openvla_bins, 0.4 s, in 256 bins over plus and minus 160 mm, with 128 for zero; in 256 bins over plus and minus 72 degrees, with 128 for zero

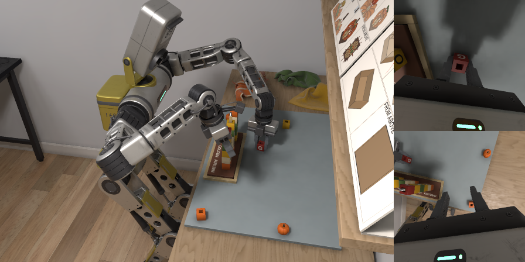R 98 50 1201, 40 69 60, 21 57 -79, 47. L 263 58 1591, 4 81 59, 89 24 -39, 29. Base. Camera 1027, -4 -81 -59

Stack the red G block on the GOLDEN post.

128 128 128 128 128 128 109 116 96 101 128 138 135 1 128 128 128
